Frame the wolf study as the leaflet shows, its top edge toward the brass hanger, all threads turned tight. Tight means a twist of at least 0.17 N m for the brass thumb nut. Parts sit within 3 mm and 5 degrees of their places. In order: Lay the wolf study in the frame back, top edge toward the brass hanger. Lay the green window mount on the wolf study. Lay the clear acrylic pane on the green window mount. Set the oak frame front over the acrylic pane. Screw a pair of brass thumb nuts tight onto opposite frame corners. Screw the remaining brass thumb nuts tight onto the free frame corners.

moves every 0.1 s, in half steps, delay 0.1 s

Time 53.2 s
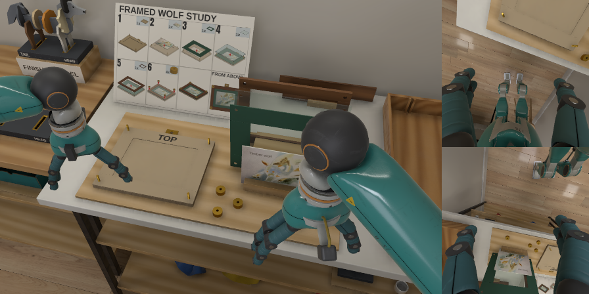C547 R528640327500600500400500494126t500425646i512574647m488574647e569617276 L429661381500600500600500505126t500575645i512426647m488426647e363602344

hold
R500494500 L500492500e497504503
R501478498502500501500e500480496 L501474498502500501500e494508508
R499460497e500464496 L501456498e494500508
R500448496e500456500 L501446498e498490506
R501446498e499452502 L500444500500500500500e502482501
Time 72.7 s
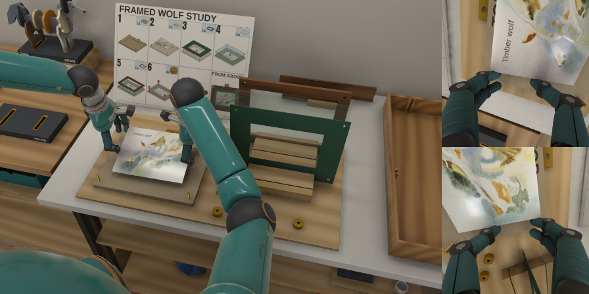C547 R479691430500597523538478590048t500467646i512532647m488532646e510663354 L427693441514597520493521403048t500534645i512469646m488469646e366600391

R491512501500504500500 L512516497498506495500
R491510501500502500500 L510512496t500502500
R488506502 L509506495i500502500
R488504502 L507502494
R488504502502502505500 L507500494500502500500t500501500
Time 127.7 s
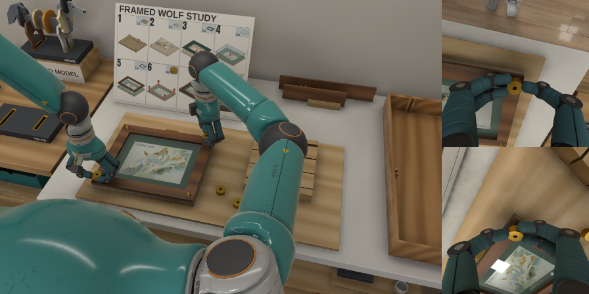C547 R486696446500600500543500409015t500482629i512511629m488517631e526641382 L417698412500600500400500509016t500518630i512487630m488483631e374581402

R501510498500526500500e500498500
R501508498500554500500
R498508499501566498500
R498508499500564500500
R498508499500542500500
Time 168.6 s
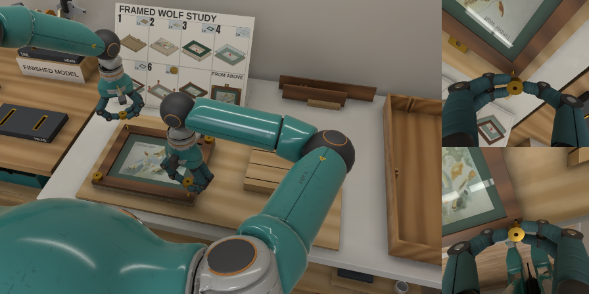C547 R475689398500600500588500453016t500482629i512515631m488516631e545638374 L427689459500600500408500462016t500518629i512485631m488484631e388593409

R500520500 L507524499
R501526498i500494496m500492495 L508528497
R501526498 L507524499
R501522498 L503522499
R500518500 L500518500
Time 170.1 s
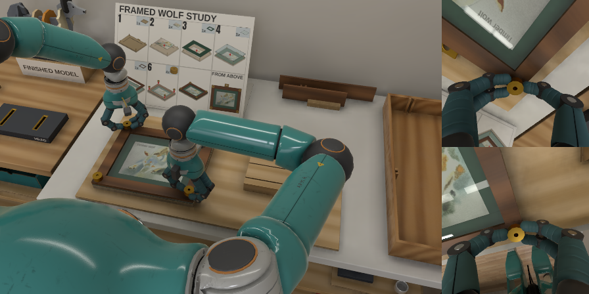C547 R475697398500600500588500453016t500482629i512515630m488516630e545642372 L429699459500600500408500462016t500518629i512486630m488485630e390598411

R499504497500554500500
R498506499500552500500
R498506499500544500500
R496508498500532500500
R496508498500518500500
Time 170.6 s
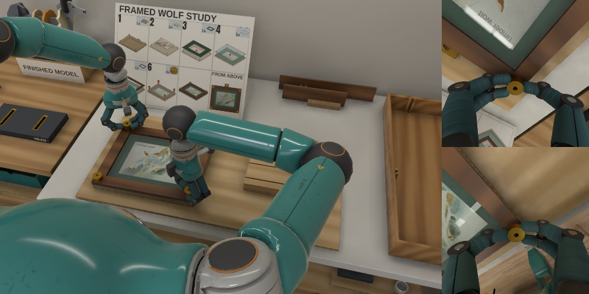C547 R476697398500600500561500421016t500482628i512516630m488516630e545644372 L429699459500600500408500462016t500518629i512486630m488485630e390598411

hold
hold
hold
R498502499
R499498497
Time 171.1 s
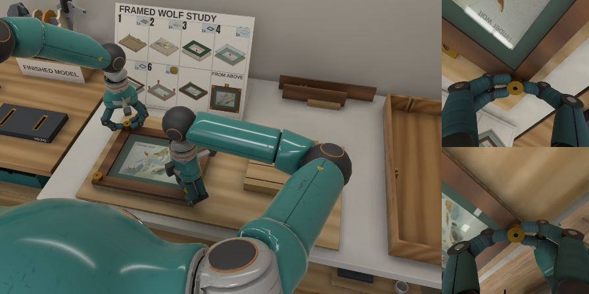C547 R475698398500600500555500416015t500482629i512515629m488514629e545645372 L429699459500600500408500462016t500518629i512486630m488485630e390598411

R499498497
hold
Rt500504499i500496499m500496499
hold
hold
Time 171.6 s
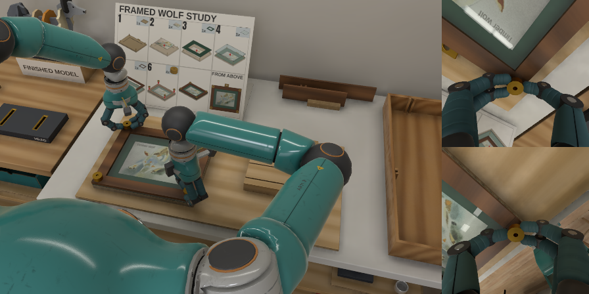C547 R475698398500600500555500416015t500482629i512515630m488514629e545645372 L429699459500600500408500462016t500518629i512486630m488485630e390598411

R498498499t500505498
R499500497
R499502497
R500506500
R500508500
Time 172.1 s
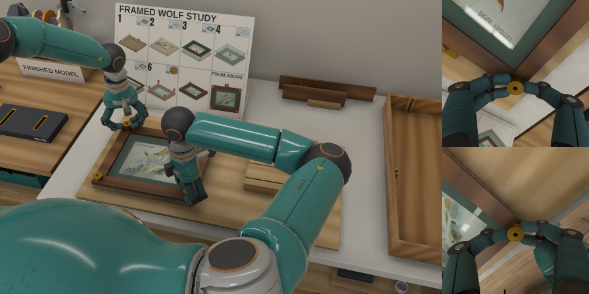C547 R475698398500600500555500416016t500482630i512515630m488514630e545645372 L429699459500600500408500462016t500518629i512486630m488485630e390598411

R500508500
hold
hold
R500500500500542500500 L500502500498544499500e482516506
R500500500500584500500 L500504500498590499500e461534510
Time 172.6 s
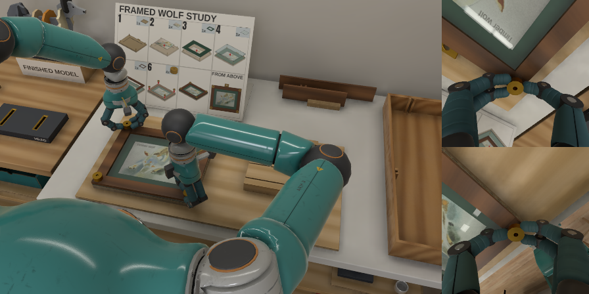C547 R475699398500600500555500416016t500482630i512515630m488514630e545646372 L429699459500600500408500462016t500518629i512486630m488485630e390598411

R500502500501600498500 L500504500500608500500
R500502500501602498500 L498502499500608500500
R502502501500602500500t500506497m500495498 L500502500500608500500
R502502501500602500500 L500502500500608500500
R502500501500602500500i500495498e499510497 L500502500500608500500
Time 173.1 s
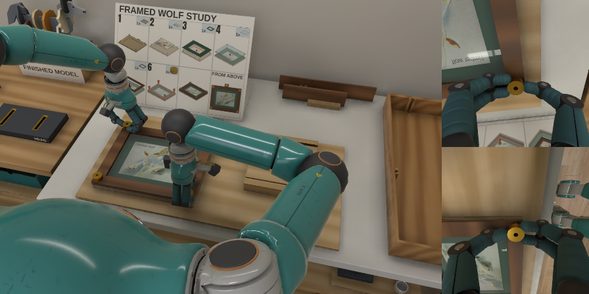C547 R475699398500600500471500404016t500482630i512515630m488514630e544650371 L429699459500600500414500551016t500519630i512486630m488485630e383605413

R502500501500602500500t500507497m500494498e502490501 L500502500498608499500
R502502501500602500500t500507496m500494497 L500502500497608501500
R502502501501602498500 L502502501500610500500i500506497m500506497
R501502498501602498500e499502502 L502502501500610500500
R500500500500604500500t500506497e505490504 L502502501500608500500
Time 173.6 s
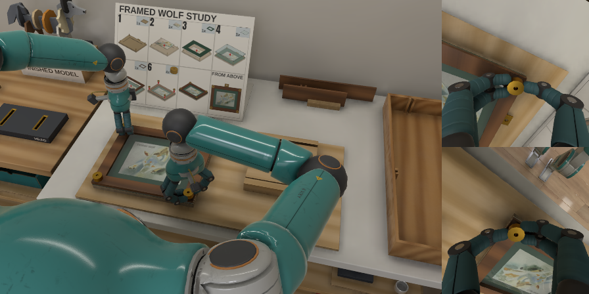C547 R475699398500600500405500467015t500482629i512515630m488514630e544652370 L429699459500600500497500600016t500519630i512486630m488485630e379609413

R503500499500604500500t500505497m500495498 L502502501500608500500
R501500498500602500500i500496499e499506497 L502502501498608499500
R500502500501602498500e502492501 L503502499498610499500
R501502498501602498500t500505498m500496498 L503502499500610500500
R501500498500602500500i500497499 L503502499501608498500
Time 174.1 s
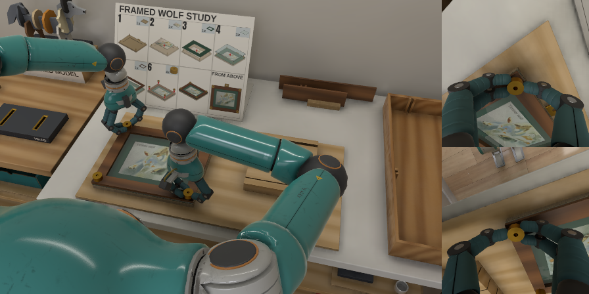C547 R475699398500600500419500558015t500482629i512515630m488514630e544651370 L429699459500600500583501556016t500519630i512485630m488485630e377613414

R501502498500602500500i500496498e504496500 L503502499498608499500
R501502498501602498500t500506497i500495498m500495498e503488503 L503502499498608499500
R501500498501602498500t500507496m500494497 L503502499498610499500
R500502500500602500500e499510497 L501502498498610499500
R500502500502602501500e504494502 L501502498500608500500
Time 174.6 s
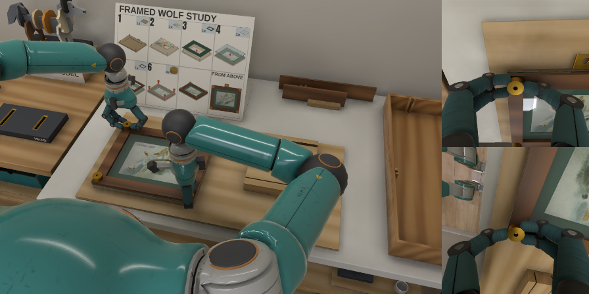C547 R475699397500600500500500600015t500482629i512515630m488514630e544651370 L429699459500600500591500459016t500519630i512485630m488485630e376616414

R500500500503604499500 L502502496501608498500
R500500500501604498500e497508497 L502502496498610499500e498504499
R500500500500602500500e500494500 L501502498498610499500
R500502500500602500500t500505498i500496499m500496499e502490501 L501502498498608499500t500495498i500505498m500505498
R500502500500602500500t500502499i500499499m500498499 L501502498498608499500t500498499i500502499m500502499
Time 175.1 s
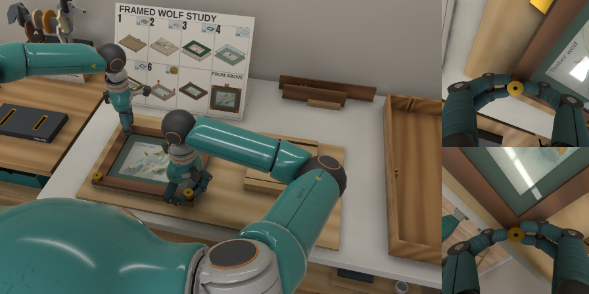C547 R475699397500600500581500558015t500482629i512515630m488514630e544651370 L429699459500600500514500401016t500519630i512485630m488485630e375617414

R500500500500588500500t500499500i500501500m500501500 L501502498497594501500t500501500i500499500m500499500
R500500500500514500500t500498500i500502500m500502500 L501502498500518500500t500502500i500498500m500498500
R499498502500434500500t500497500i500503500m500503500 L503500499500436500500t500504500i500496500m500497500
R499496502500396500500t500496500i500504500m500504500 L502496501500396500500t500504500i500496500m500496500
R499496502500388500500 L500496500502388501500t500502500e506484501
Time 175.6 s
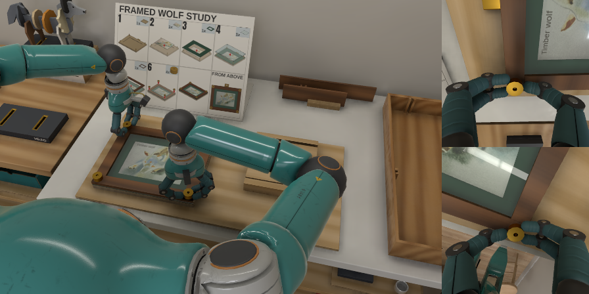C547 R475699397500600500595500530020t500480629i512517630m488516630e544651370 L429699459500600500478500402021t500521630i512483630m488482630e374619414

R499496502499388502500t500499500 L499496502502388501500
R500496500499388502500i500502500m500503500 L501496503500388500500i500498500m500499500
R498498499500388500500e503476508 L499500502500388500500i500498500m500499500
R498498499500388500500 L499500502502388501500
R501498498499388502500 L499500502502388501500e506486501
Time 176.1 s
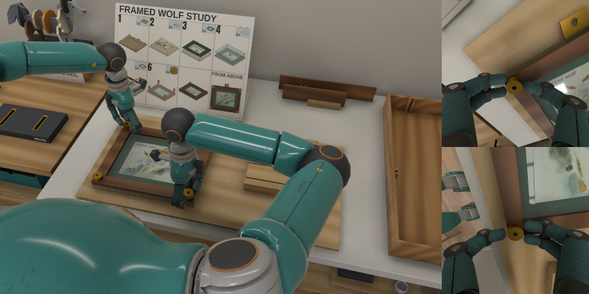C547 R475698398500600500523500597026t500477629i512521630m488521630e545645372 L429699459500600500573500432027t500523630i512480630m488479630e375616414

R503498499497388501500 L499498502500388500500
R501500498498388499500 L498500499500388500500
R500500500500388500500 L497500501500388500500
R501500498500388500500 L498500499500388500500
R503500499499388502500 L498500499501388503500e510484498
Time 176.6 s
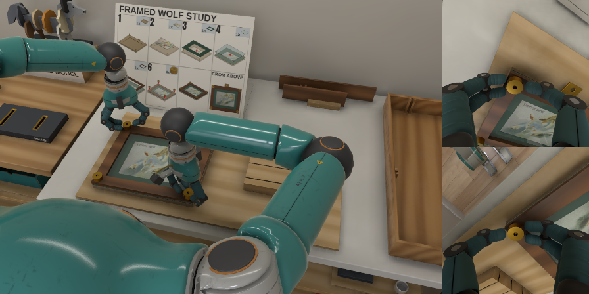C547 R475698397500600500427500569027t500477629i512521630m488521630e545641373 L429698459500600500596500529027t500523630i512479630m488479630e376613414

R504500502499388502500 L498500499501390503500
R504500502500390500500 L500500500500390500500
R500502500498388499500 L499502497500388500500
R500500500498388499500 L499500497502388501500e510480498
R501500503500388500500 L501500498502388501500
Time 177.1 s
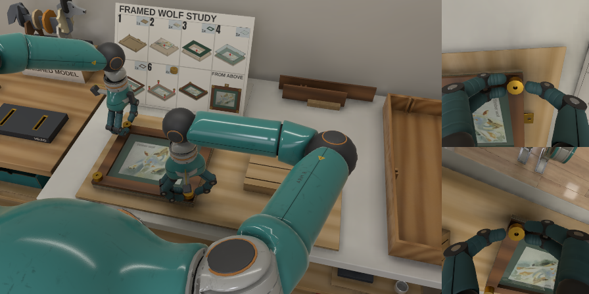C547 R476698397500600500404500473027t500477629i512521630m488521630e546638373 L428698459500600500524500597027t500523630i512479630m488479630e378610413

R501500503499388502500 L501500498500388500500
R501500503499388502500e501482503 L501500498500388500500
R501500503500388500500 L500500500500388500500
R499500502500388500500 L501500498500388500500
R500500500500388500500 L501500498502388501500
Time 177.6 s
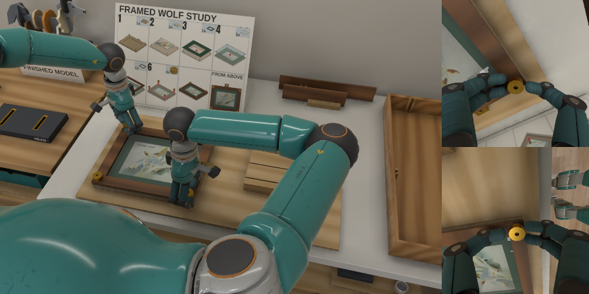C547 R476698398500600500475500403027t500477629i512521630m488521630e546634374 L429699459500600500428500570027t500523630i512479630m488479630e381606413

R499500502500388500500 L503500499502388501500e523478497
R499500502500388500500t500505500i500496500m500496500 L503500499500388500500t500495500i500504500m500504500
R497502501498388499500t500506500m500495500 L502500501500388500500t500494500i500505500m500505500
R498502499498396499500i500496500 L500502500500396500500
R500500500499434502500t500498500i500496500m500496500 L502500501500436500500t500501499i500499500m500499500
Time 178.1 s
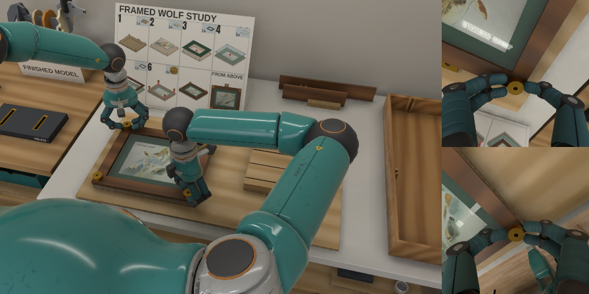C547 R475698398500600500571500429021t500481629i512519630m488519630e545631374 L429699458500600500404500473021t500520630i512481630m488481630e386601412

Rt500500499i500499500m500499499 L503500499500478500500t500499498i500501499m500501499
R502500501500496500500t500503497i500498499m500497498 L503500499500496500500t500496497i500503498m500504498
Rt500507496i500497498m500496498 L500500500t500493496i500505497m500506497
Li500504498m500505498
R500500500500508500500t500506498i500497499m500495498 L500498500500508500500t500494498i500503500m500506498
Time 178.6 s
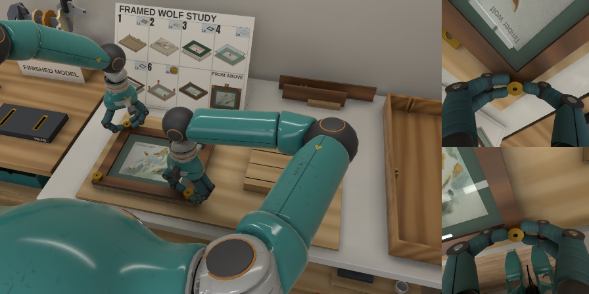C547 R475698398500600500588500453017t500481628i512515629m488517630e545631374 L429699458500600500415500447017t500518629i512485629m488483630e387600412

R500500500500546500500t500504499i500500501m500496499 L499498502500546500500
R501500498502588501500t500503499 L497498501500588500500m500507498
R501500498502608501500t500504499m500495498e503504497 L497500501500608500500t500493497i500503499m500507497
R501500498500612500500t500504498i500498499 L497500501500612500500i500504498
R501500498500612500500t500505498m500494498 L499500502500614500500
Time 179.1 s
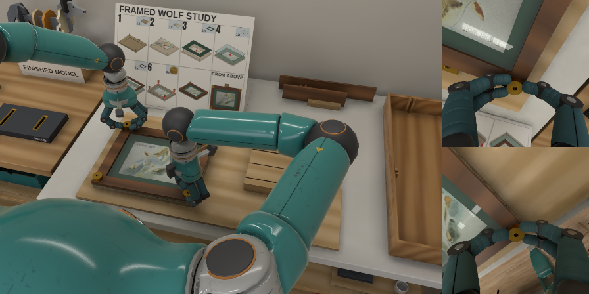C547 R475698398500600500552500415017t500482629i512514629m488518631e546632374 L429699458500600500400500498016t500518629i512486629m488483631e384603412

R499502497500612500500t500506497i500497498m500493497 L499500502499614502500
R499500497500612500500t500505498i500498499 L499500502499612502500
R499500497501612498500t500506497i500497498e500506500 L501500503498612499500
R498500499501610498500 L501500503498612499500
R498500499502610501500 L501500503500612500500
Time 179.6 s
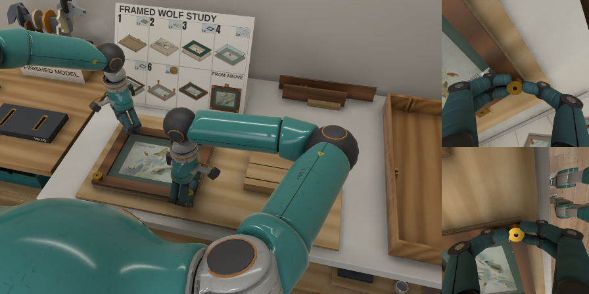C547 R476698397500600500452500412016t500482629i512514629m488518631e546635374 L428699459500600500448500585016t500518629i512486629m488483631e380607413

R498500499502612501500t500507497i500496498m500492497 L502500501500612500500
R497500501501612498500 L502500501500614500500e496508500
R497500501501612498500 L502500501498614499500
R497502501500612500500e497510501 L502500501498612499500
R497502501500612500500 L503500499500612500500
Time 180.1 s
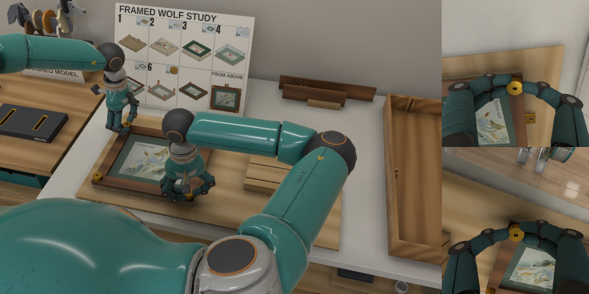C547 R475698397500600500400500495016t500482629i512514629m488517631e546638373 L428699460500600500548500588016t500518629i512486629m488483631e378611413

R497500501501612498500 L503500499500612500500
R498502504501612498500 L503500499498612499500
R498502504500612500500 L503500497498612499500e498506499
R499502502500612500500 L502500496500614500500
R501502503501612498500 L502500496500614500500
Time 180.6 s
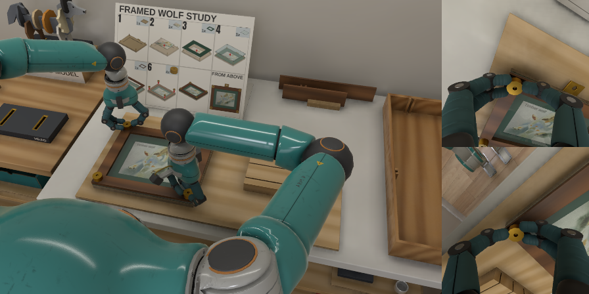C547 R475698397500600500445500584016t500482630i512514629m488517631e545642373 L429699460500600500600500503016t500518629i512486629m488483631e376615414

R501502503501612498500e496512498 L502500496498612499500
R501502503500612500500 L500500496498612499500
R501502503500612500500 L499502497498612499500
R502502501500612500500 L499502497498612499500
R502502501501612498500 L499500497500612500500e496502500
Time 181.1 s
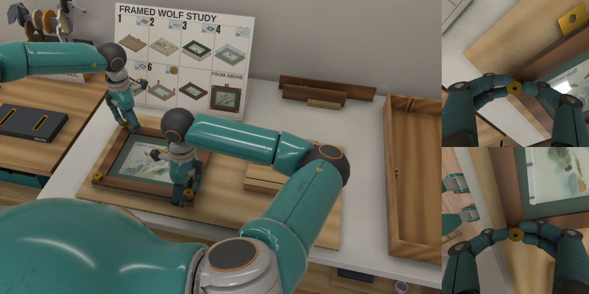C547 R474698398500600500544500590016t500482629i512514629m488517631e544647372 L429699459500600500553500415016t500518629i512486629m488483631e375617414

R502502501500612500500t500506498i500497499m500494498e497516497 L497500497500612500500t500495497i500503498m500506497
R503502499500612500500t500502499i500499499m500498499 L497500497498614499500t500498499i500501499m500502499
R503502499500596500500t500499500i500501500m500501500 L496500498498598499500t500501500i500499500m500499500
R501500498498520499500t500498500i500502500m500502500 L497500501500520500500t500502500i500498500m500498500
R499500497498438499500t500496500i500504500m500504500 L499498502500436500500t500504500i500497500m500496500
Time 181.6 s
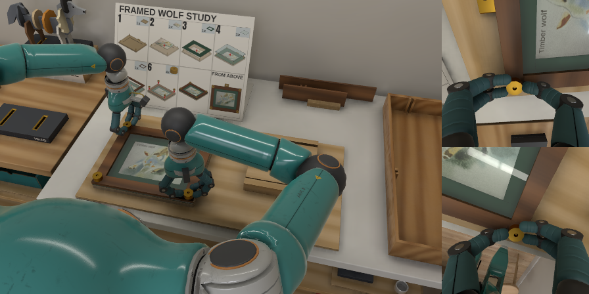C547 R475698398500600500599500512017t500482630i512514629m488518631e543652370 L429699459500600500457500410017t500518629i512486629m488482631e374619414

R499498497500396500500t500496500i500504500m500504500 L501498503500396500500t500504500i500496500m500496500
R498496499499388502500 L501498503500388500500m500498500e508486501
R500498500499388502500i500503501m500501500 L502498501502388501500i500497501
R500500500499388502500i500503501e505476504 L502498501502388501500i500497501
R499500497499388502500 L499498502500388500500
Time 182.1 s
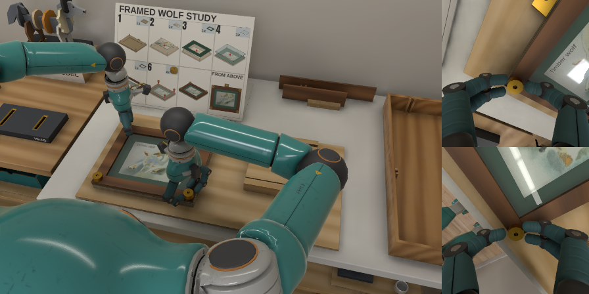C547 R475698398500600500559500581026t500477630i512519629m488522631e544648372 L429698459500600500537500407026t500523629i512481629m488478631e375617414

R501500498500388500500i500502501 L499500502500388500500i500498501
R501500498500388500500 L497502501500388500500
R501498498500388500500t500501500 L497500501502388501500
R501500498499388502500 L497500501502388501500e506486501
R502500501497388501500 L500500500500390500500
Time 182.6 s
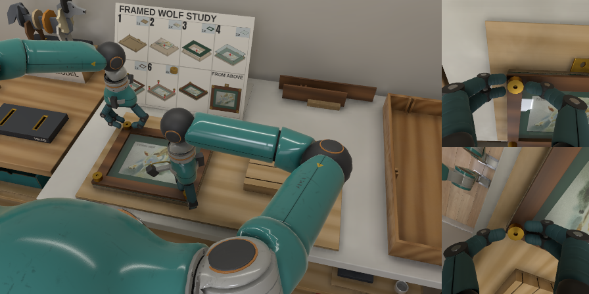C547 R475698397500600500460500592027t500477630i512521630m488522631e545643372 L429698459500600500599500485027t500523629i512479631m488478631e375615414

R502500501498388499500 L500500500500390500500
R502498501500388500500 L498500499500388500500
R503500499499388502500e504480502 L498500499502388501500
R503500499499388502500 L498500499502388501500
R502500501500388500500 L501500498500388500500e512482498
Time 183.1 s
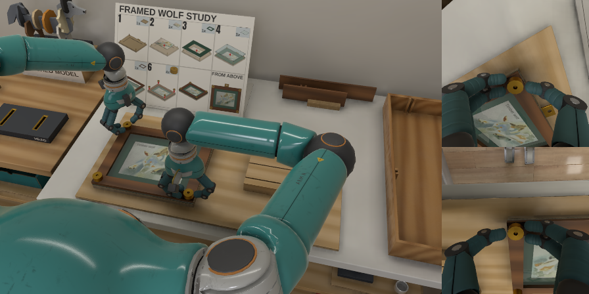C547 R475698397500600500401500512027t500478630i512521631m488522631e546639373 L428698459500600500563500577027t500523629i512479631m488478631e377612413

R502500501500388500500 L499500497500388500500
R501500503500390500500 L501498498500388500500
R501500503500390500500 L499500497500388500500
R499500502498388499500 L500500500500388500500
R499500502498388499500 L501500498500388500500
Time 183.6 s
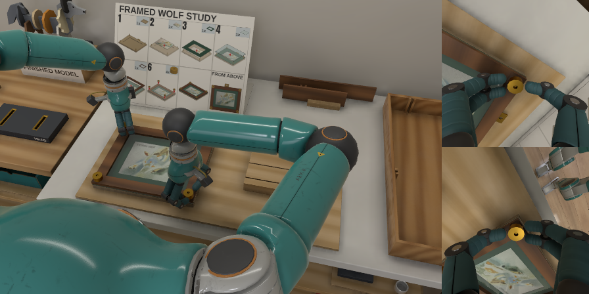C547 R476698397500600500439500421027t500478630i512521631m488522631e546635373 L428698459500600500465500594027t500523629i512479631m488478631e379608413

R499500502499388502500 L501500498499388502500
R501500503499388502500 L501500498499388502500e519482497
R499500502500388500500 L503500499502390501500
R499500502500388500500t500504500i500496500m500495500 L503500499502390501500t500495500i500504500m500505500
R497502501500388500500t500505500i500495500 L500502500500388500500t500494500i500505500
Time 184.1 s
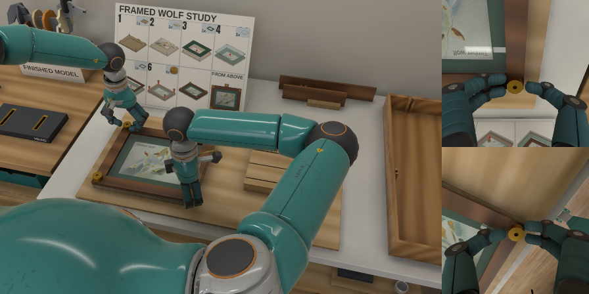C547 R476698398500600500538500407027t500478630i512521631m488522631e546633374 L429698459500600500402500518027t500523629i512479631m488478631e383604412

R499502502500396500500i500495500m500495500 L502500501500396500500i500505500m500505500
R500500500500434500500t500498500i500498500m500498500 L502500501500434500500t500499500i500504500m500504500
R500500500500476500500t500500498i500499499m500498498 Lt500500498i500501499m500502498
R500500500500496500500t500504497i500497498m500496497 L500500500500496500500t500496497i500502498m500504497
Lt500493496i500504497m500506496
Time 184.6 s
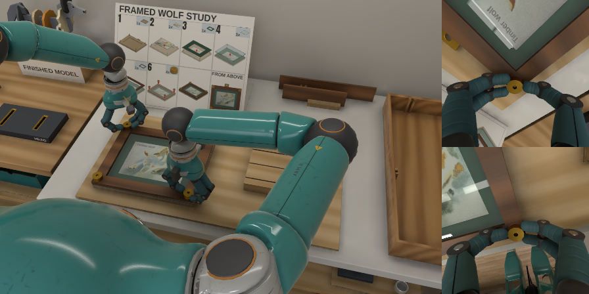C547 R475698398500600500589500454020t500480629i512516630m488517631e545632374 L429699459500600500414500449019t500519630i512484630m488483631e386601412

Rt500503500i500499500m500496499 Lt500494497
Ri500499500 Lt500493497i500505499m500507497
Rt500503499m500495498 Lt500496498i500503499m500506498
Rt500504498i500498499m500494498
Ri500497499e499492502 Lt500496498
R499498502t500505498m500493497
Ri500497499
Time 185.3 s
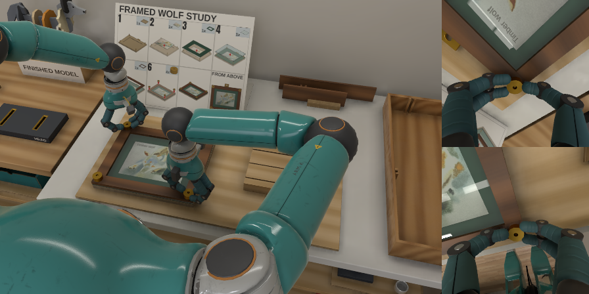C547 R475698398500600500589500454017t500482629i512514629m488517631e545631375 L429699459500600500414500449017t500518629i512485630m488483631e386601412

Rt500506497i500496498m500492496
Rt500507497
R500500500500524500500i500495498m500491496 L500500500500524500500
R500500500500568500500 L501500498500570500500
R501500498500600500500t500505497i500496498m500492496 L498500499500602500500
R501500498502610501500t500505498i500497499 L498500499500610500500
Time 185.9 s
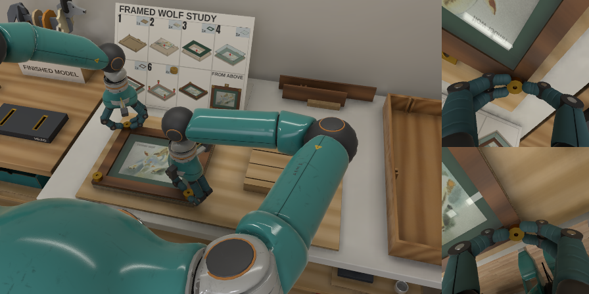C547 R475698398500600500569500428016t500483629i512514630m488517631e545631375 L429699459500600500402500481017t500518629i512486629m488483631e384602412

R501500498502612501500t500505497i500496498 L498500499500612500500t500495498i500503499m500506497
R501500498500612500500t500504498i500497499e501506498 L498500499500612500500t500494498m500507497e490512502
R499500497500612500500 L499502502497612501500t500493497i500504498
R499500497501612498500m500493497 L499500502497612501500
R498500499500610500500t500505498 L500500500500612500500t500492497i500505498m500508497
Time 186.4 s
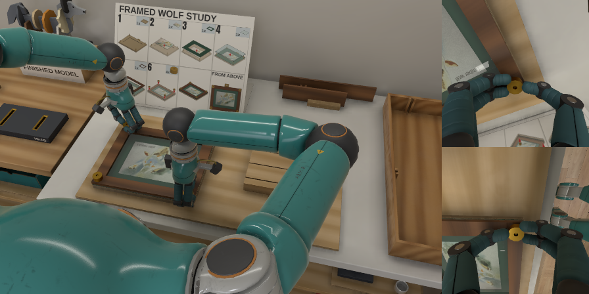C547 R476698397500600500473500404016t500482629i512514630m488517631e546634374 L428699459500600499433500575016t500518629i512486629m488483631e381606413

R498500499500610500500t500506497i500497498m500492496 L500502500501612498500m500508496
R498500499503612499500t500507497i500496498e500506500 L502502501500614500500
R498500499503612499500m500491496 L502502501500614500500
R497500501500612500500 L502502501498612499500
R497500501500612500500 L502502501498612499500e497508501
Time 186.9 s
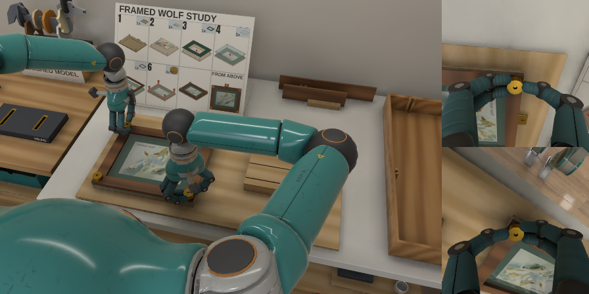C547 R475698397500600500404500473016t500482629i512514630m488517631e546637373 L428699459500600500531500595016t500518629i512486630m488484631e378611413

R497500501501612498500t500506497m500492496 L502502501500612500500
R497500501501612498500t500507497m500491496 L503502499500614500500
R497500501500612500500e496510498 L503502499500614500500
R499500502500612500500t500507496 L503502499498612499500
R499500502501612498500 L503502499498612499500
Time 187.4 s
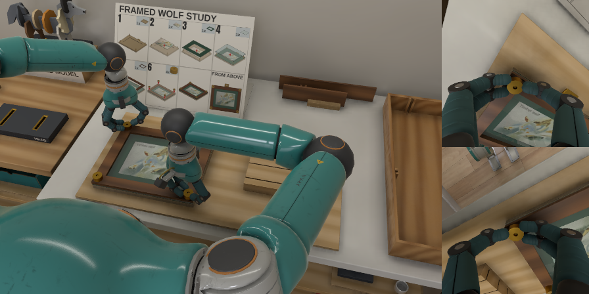C547 R475698397500600500428500570016t500482629i512514630m488517631e545641373 L429699460500600500598500520016t500518629i512486630m488484631e376614414

R499500502501612498500 L503502497498612499500
R499502502500612500500 L502502496498612499500
R499502502500612500500e499512497 L502502496499612497500e496504500
R499500502501612498500 L502502496499612497500
R501500503501612498500 L502502496500614500500
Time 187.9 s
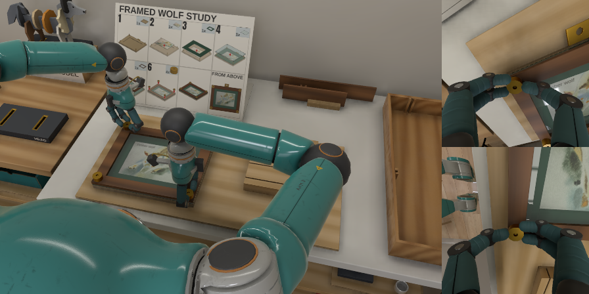C547 R474698398500600500523500597016t500482629i512514630m488517631e545645372 L429699459500600500567500426016t500518629i512486630m488483631e375616414

R502500501500612500500 L499502497500614500500
R502500501500612500500 L499502497498612499500
R502502501500612500500t500504499i500498499m500495498 L499502497498612499500t500496498i500503499m500505498
R502502501501612498500t500499500i500499500m500499500e498516495 L499502497498612499500t500499500i500501500m500501500e498504499
R501500498500562500500t500498500i500502500m500501500 Lt500502500i500498500m500498500
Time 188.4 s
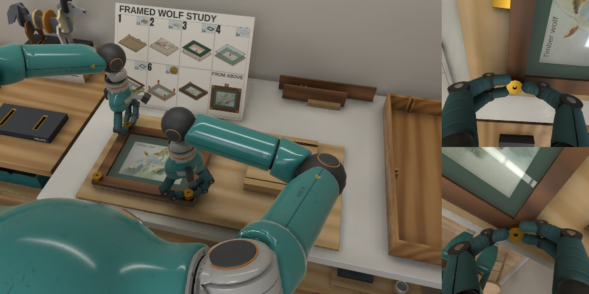C547 R475698398500600500596500529016t500482629i512514630m488517631e544651371 L429699459500600500469500405016t500518630i512486630m488483631e374619414

R499500497500474500500t500497500i500503500m500503500 L500502500499474502500t500503500i500497500m500497500
R499498497500410500500t500496500i500504500m500505500 L502500501502410501500t500504500i500496500m500496500
R498496499500390500500i500504500 L501496503502390501500i500496500m500496500
R498498499499388502500i500504500 L498496504500388500500i500496500m500498500
R500500500499388502500m500501499 L499498502500388500500m500499499e506488501
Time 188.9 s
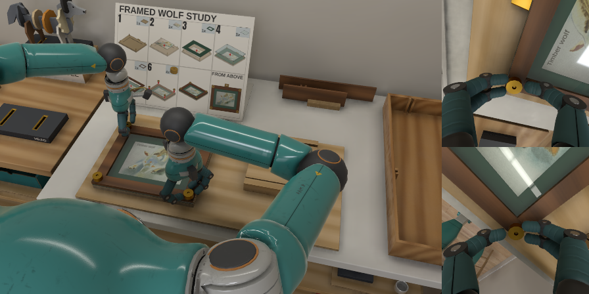C547 R475698398500600500573500568025t500477629i512518630m488522632e544649371 L429698459500600500514500401025t500522630i512481630m488478631e374618414

R500500500499388502500i500502501m500500499 L499500502502388501500
R501498498500388500500t500501500i500502501 L499500502502390501500i500499501
R501500498500388500500t500501500 L499500502500388500500
R501500498500388500500 L499500502500388500500
R501500498498388499500 L500500500502388501500e506486501
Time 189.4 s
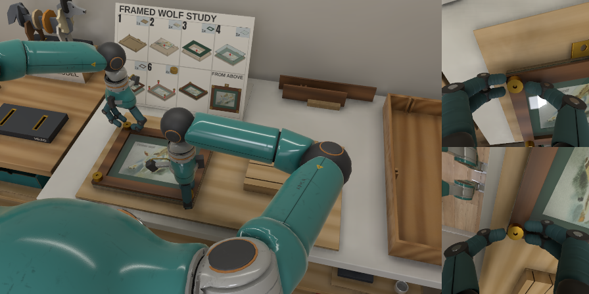C547 R475698397500600500478500598027t500477629i512521631m488522631e545644372 L429698459500600500592500462027t500523630i512479631m488478631e375616414

R501500498498388499500e502478505 L498500499502388501500m500501500
R503500499499388502500 L498498499500388500500
R502498501499388502500 L497498501500388500500
R502502501498388499500 L498502499500388500500
R502500501500388500500 L498500499502390501500
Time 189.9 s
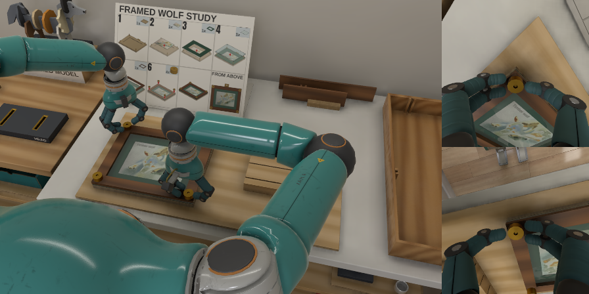C547 R475698397500600500405500531027t500478629i512521631m488522631e546640373 L429698459500600500580500561027t500523630i512479631m488479631e376613414

R502500501499390502500 L498500499502390501500e509484499
R502500501500388500500 L501500498500388500500
R501500503500388500500 L501500498500388500500
R499500502500388500500 L499502497500388500500
R501500503498388499500 L499500497500388500500e512482498
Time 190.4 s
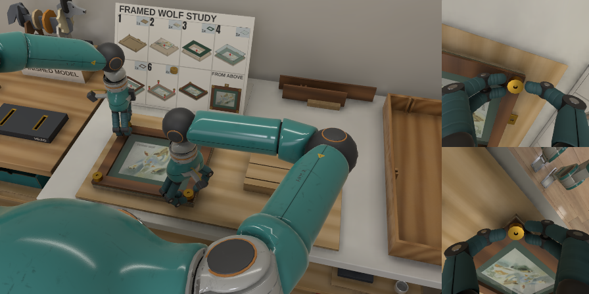C547 R475698397500600500425500434027t500478629i512521631m488522631e546636373 L428698459500600500489500599027t500523630i512479631m488479631e378610413

R502500501498388499500 L501498498500388500500
R500500500499388502500 L503498499500388500500
R499500502499388502500e499484502 L501500498500388500500
R499500502500388500500 L500502500501388503500
R499500502500388500500 L502500501499388502500
